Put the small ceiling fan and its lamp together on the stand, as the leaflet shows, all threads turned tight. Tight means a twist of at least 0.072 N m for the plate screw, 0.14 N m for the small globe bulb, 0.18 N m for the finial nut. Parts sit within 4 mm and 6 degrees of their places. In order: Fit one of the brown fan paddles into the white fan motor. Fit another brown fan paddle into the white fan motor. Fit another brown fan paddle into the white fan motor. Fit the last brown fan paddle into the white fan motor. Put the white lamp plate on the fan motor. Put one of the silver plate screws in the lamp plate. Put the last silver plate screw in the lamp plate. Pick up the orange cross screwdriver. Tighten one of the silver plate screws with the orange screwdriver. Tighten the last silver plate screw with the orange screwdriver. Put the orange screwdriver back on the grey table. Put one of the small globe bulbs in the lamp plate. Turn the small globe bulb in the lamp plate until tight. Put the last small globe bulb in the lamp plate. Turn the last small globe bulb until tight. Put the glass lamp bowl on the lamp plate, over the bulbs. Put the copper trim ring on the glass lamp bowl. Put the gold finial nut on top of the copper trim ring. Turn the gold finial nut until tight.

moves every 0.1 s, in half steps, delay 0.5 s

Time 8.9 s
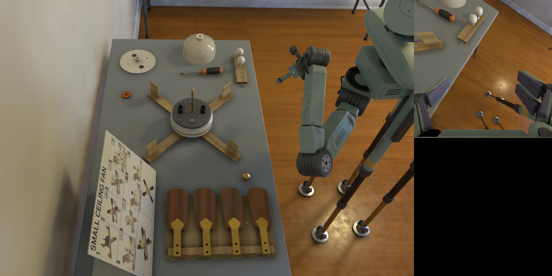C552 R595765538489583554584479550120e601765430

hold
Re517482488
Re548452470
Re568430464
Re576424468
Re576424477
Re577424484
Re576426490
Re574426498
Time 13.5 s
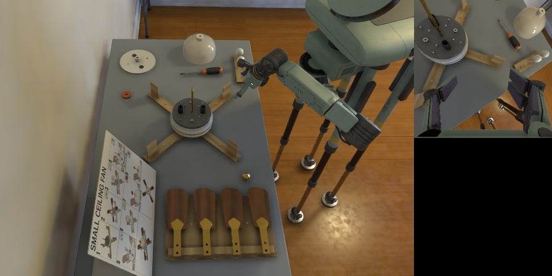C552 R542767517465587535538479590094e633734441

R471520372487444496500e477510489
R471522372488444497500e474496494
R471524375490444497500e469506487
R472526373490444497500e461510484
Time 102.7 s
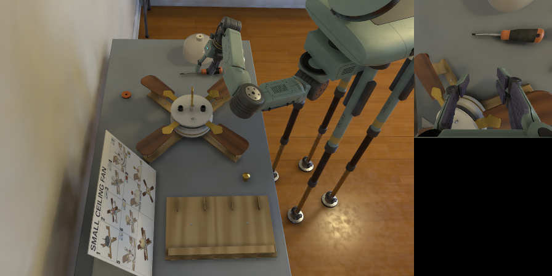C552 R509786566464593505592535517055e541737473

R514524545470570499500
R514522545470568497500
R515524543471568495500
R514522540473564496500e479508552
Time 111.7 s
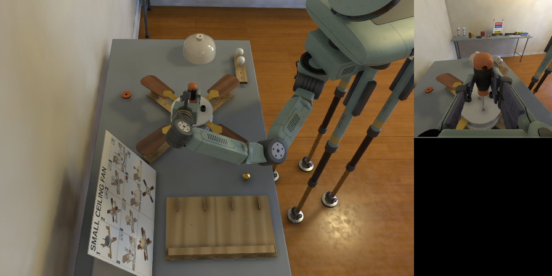C552 R495752491514527595599500485032e566775447

R500498500
R503496499
R505494498
R508492497
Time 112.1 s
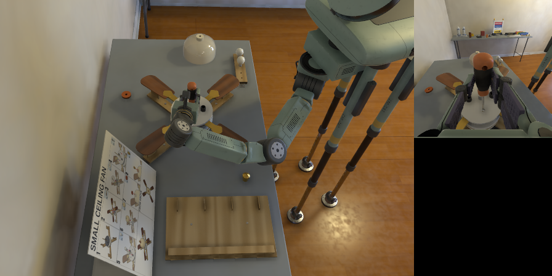C552 R495752492515528595599500485032e566775447

R510494498
R512496499
R510498498
R507498499
hold
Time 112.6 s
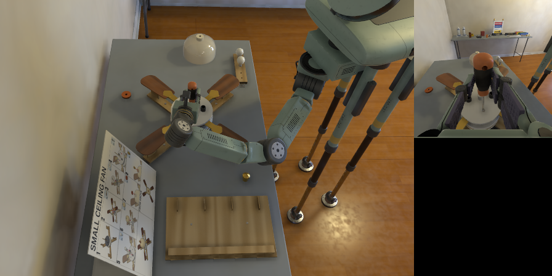C552 R495752491514528595599500485032e566775447

R502500501
hold
hold
R498500499
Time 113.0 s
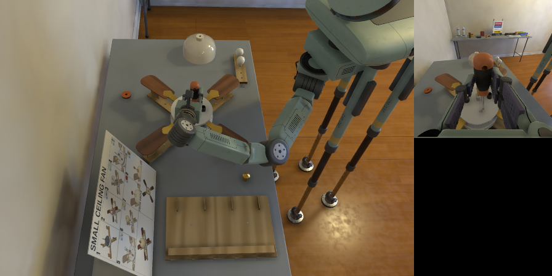C552 R497751491514528595599500485032e568775446

R497502501
R495502502
R492502503
R490502502
R490504502
R493506501502498501500
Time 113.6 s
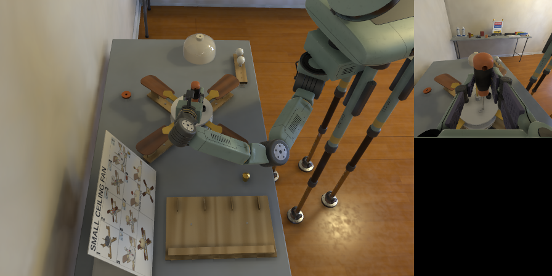C552 R498751491514528595599500485032e568775446

R496508500
R498508499
R500510500
R500500500
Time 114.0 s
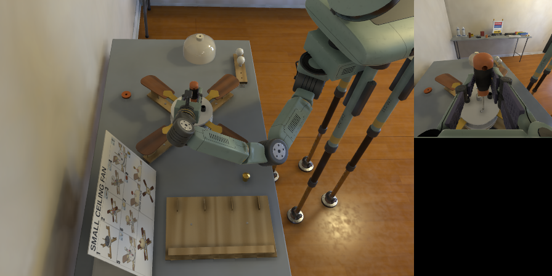C552 R496751491515528595599500485032e567775447

hold
hold
hold
hold
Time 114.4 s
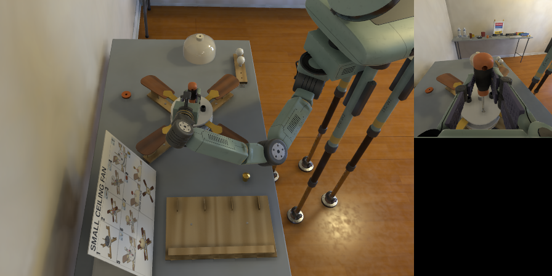C552 R495752492514527595599500486032e567776447

hold
R500500500498500499500
R500502500496500500500
R499502497490502502500
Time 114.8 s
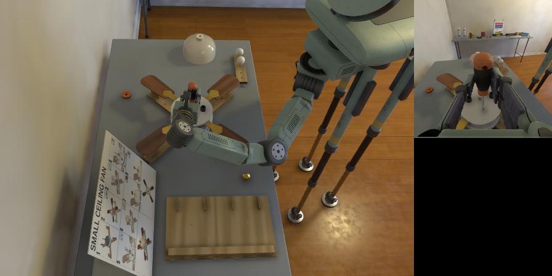C552 R495752492514527595599500486032e567776447

R500502496484502501500
R500500496474500503500e503454493
R500498496469500505500e512434488
R500496496466500506500
R499498497464500505500e517418493
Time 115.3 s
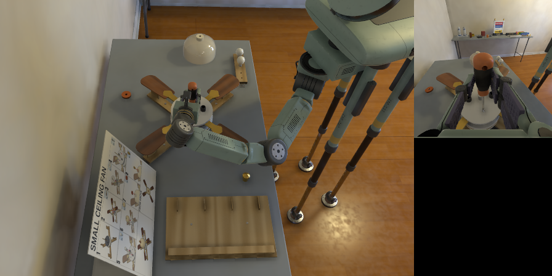C552 R495752492514528595599500486032e567775447

R500496500462500506500e518410495
R501496498462500506500e515412501
R500498500463500507500
R500498500464500505500
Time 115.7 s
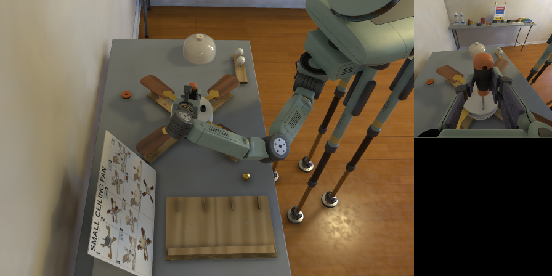C552 R495752491514544589599500485032e567766446

R501496503462500506500e499460511
R500494504462500506500
R499496506463500507500
R501496507464500505500
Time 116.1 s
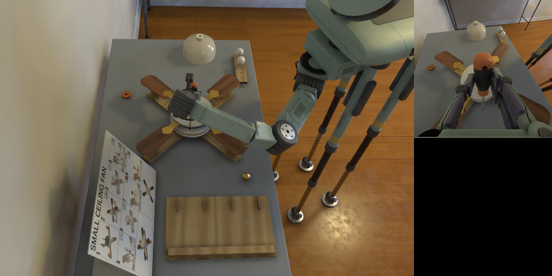C552 R495752490512567573599500485032e570749445

R502496510464500505500
R502496510463500507500
R503496512462500506500
R504496515464500505500
